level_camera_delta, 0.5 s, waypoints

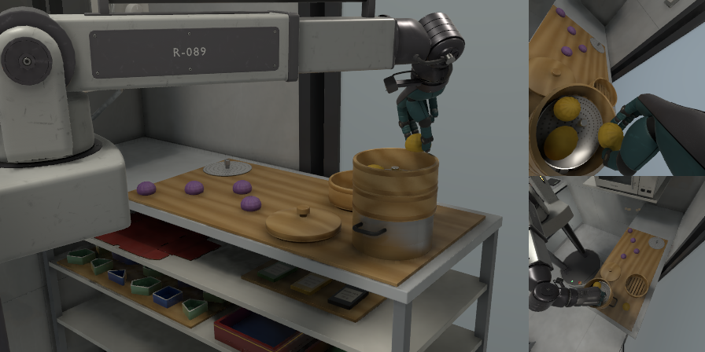R 285 304 1134, 22 97 5, -20 0 98, 36, tips 15 19 122, 24 69 123, 6 71 123, -8 31 76, -18 31 69. Base. Camera 523, -1 31 95, 100 2 0

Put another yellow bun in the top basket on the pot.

R500509501500500500496t500502500i500498500m500499500r500500499l500500501
